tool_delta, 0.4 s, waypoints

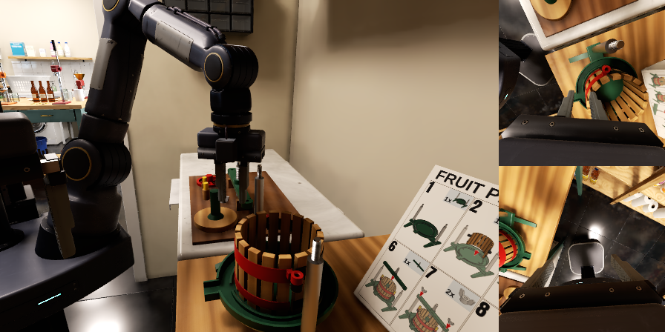R -218 157 189, 0 100 0, -76 0 -65, 110. L -29 224 478, 0 100 -1, 98 -1 -20, 29. Base. Camera 436, 0 33 94, 100 -1 0

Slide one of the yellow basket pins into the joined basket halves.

R500500500500500500500 L608443502501500539500 B500500500
